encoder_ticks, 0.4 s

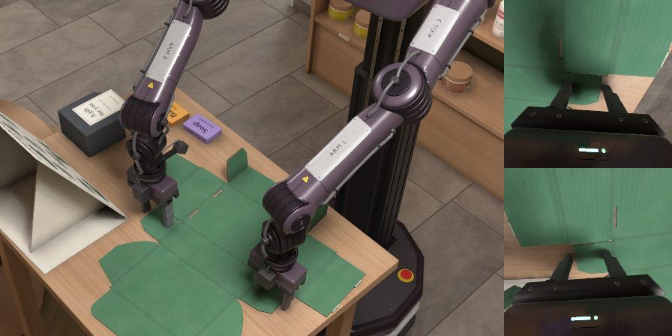R joints 60 5 -98 20 -57 3 107, 572 -163 15, 0 7 -100, 0 100 7, 60. L joints 60 7 -97 24 -57 1 108, 570 164 15, 0 -7 -100, -1 100 -7, 61. Torso joints 921. Base. Camera 1365 726 1385, -55 -43 -72, -64 76 3
2732,2108,936,2278,1396,2080,3261,60,2731,2133,947,2322,1399,2055,3279,61,921,0,0,2048

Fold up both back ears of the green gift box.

2730,2092,938,2269,1398,2076,3264,60,2730,2111,948,2305,1397,2054,3282,60,920,0,0,2048
